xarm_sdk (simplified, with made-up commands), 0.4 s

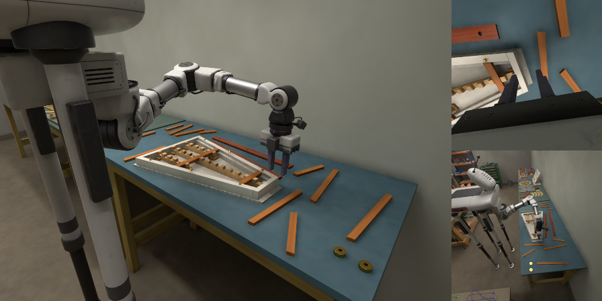R 618 -242 97, 0 0 -100, -7 -100 0, 37. Base. Camera -29 -609 468, 68 62 -39, 67 -74 -1
arm.set_servo_cartesian([618.1, -242.2, 97.4, -179.8, 0.1, -4.0])
arm.set_gripper_position(289)
base.move(0.0, 0.0, 0.0)

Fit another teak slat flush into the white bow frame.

arm.set_servo_cartesian([611.8, -290.1, 64.0, -179.8, 0.1, -6.0])
base.move(-0.1, 0.1, 0.0)
